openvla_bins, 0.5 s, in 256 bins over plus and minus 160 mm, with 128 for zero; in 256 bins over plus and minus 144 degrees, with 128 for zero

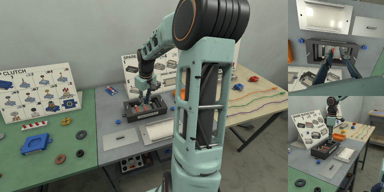R 6 38 745, -1 74 67, -78 41 -47, 27. Base. Camera 649, 0 -74 -67

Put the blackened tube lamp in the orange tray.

164 121 178 128 141 140 50 128 128 128
